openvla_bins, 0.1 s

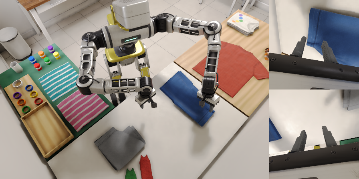R 62 82 1030, 4 51 86, -76 57 -31, 44. L 425 107 1047, 23 68 69, -62 -45 65, 44. Base. Camera 1061, -3 -51 -86

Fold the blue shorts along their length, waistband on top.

130 128 128 128 127 127 102 130 126 129 129 127 127 101 128 128 127
